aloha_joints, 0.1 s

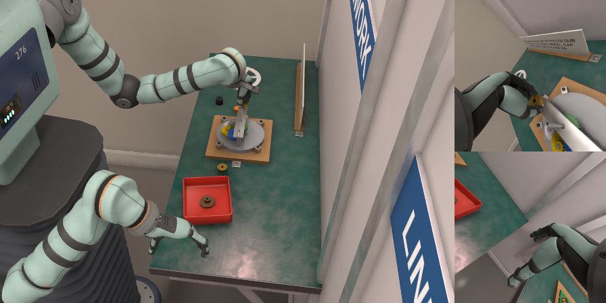R joints 17 14 -22 126 49 -118 59, 408 -114 163, 0 0 -100, 96 26 0, 81, tips 13 -10 103, 18 89 104, 3 90 105. L joints 16 14 13 101 23 -130 111, 420 443 101, 0 0 -100, -13 -99 0, 20, tips 13 -22 105, 21 -55 105, 6 -54 106. Torso joints 334. Base. Camera 614 -592 928, -16 70 -70, 97 23 1
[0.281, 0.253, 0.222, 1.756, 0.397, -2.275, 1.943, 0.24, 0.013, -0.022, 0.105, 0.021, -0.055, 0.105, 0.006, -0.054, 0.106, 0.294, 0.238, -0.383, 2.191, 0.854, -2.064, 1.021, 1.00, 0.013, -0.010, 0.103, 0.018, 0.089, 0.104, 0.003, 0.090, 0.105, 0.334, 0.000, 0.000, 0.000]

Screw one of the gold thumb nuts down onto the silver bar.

[0.274, 0.256, 0.213, 1.745, 0.390, -2.254, 1.946, 0.06, 0.014, -0.035, 0.101, 0.019, -0.050, 0.104, 0.005, -0.047, 0.103, 0.294, 0.238, -0.383, 2.191, 0.854, -2.064, 1.021, 1.00, 0.013, -0.010, 0.103, 0.018, 0.089, 0.104, 0.003, 0.090, 0.105, 0.334, 0.000, 0.000, 0.000]
